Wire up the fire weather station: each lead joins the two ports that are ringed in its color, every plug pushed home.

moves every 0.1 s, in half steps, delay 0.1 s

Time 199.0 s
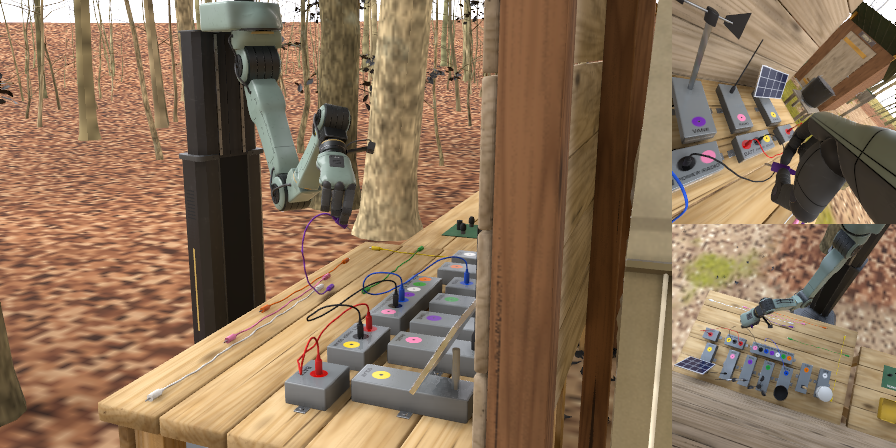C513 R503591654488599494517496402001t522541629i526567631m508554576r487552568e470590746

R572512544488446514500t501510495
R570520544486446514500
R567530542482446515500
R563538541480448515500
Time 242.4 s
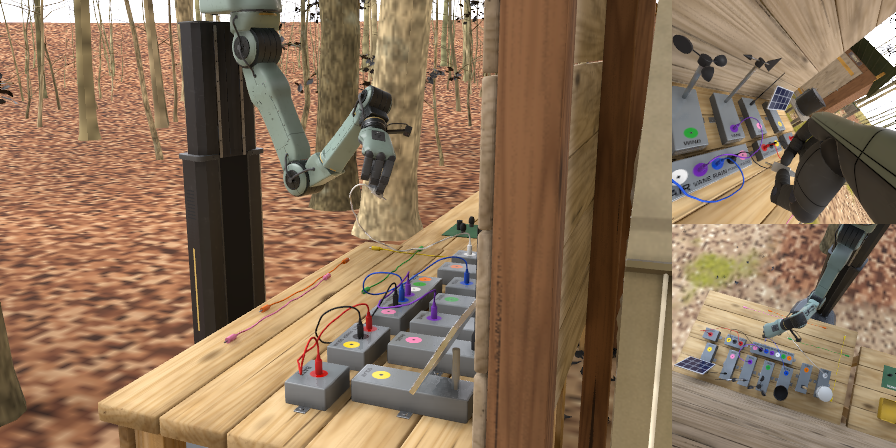C513 R525581685479597485519489402001t523540629i525566632m508554576r486552567e478583766

R556554532489448520500
R549562531487448520500
R543570530485450521500
R537574527483450521500
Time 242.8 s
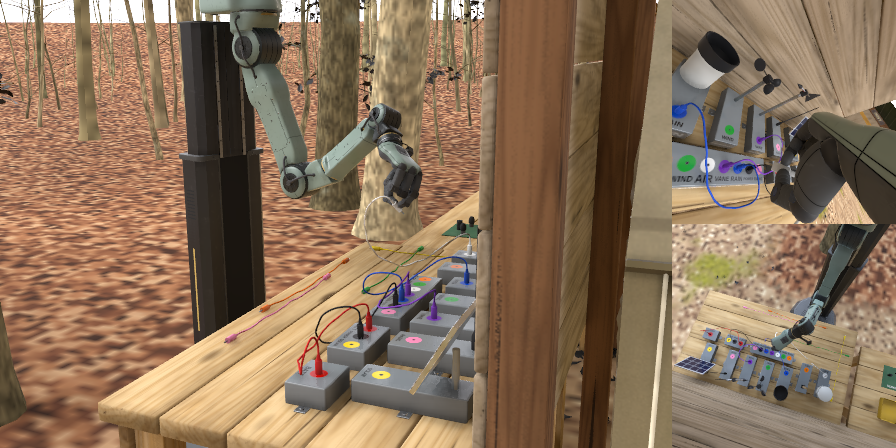C513 R538592691471590468557489419001t523540629i525566632m508554576r486552567e474587774

R532578523481450521500
R528582522479452521500
R523584519477452520500
R519584517475454520500
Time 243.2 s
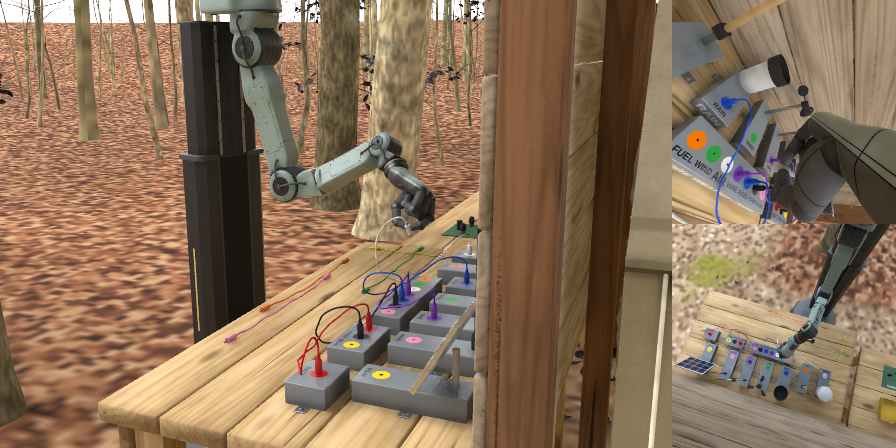C513 R546608695472579445584493447001t523540629i525566632m508554576r486552567e465590782

R513584516473456520500
R508582513471458519500
R503574508476464516500
R500564502481474511500
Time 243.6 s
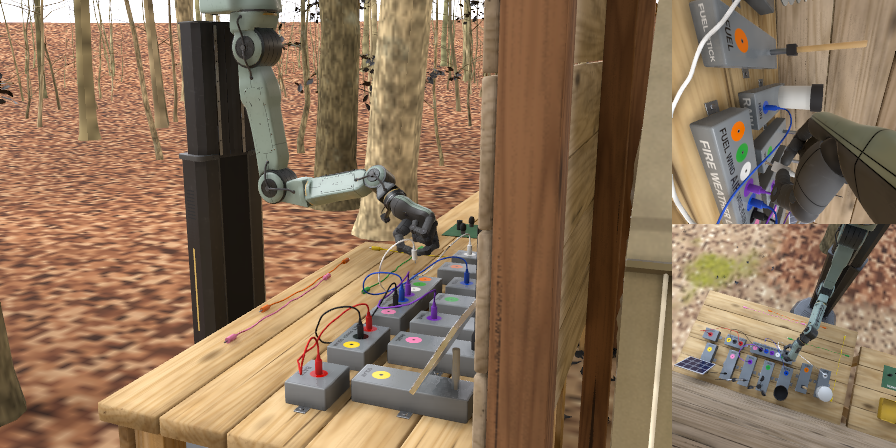C513 R550625698483561423598501478001t523540629i525566632m508554576r486552567e456592788

R496540490
R495518481498496500500
R493506471
R493502467t501507496i502492495m500500499
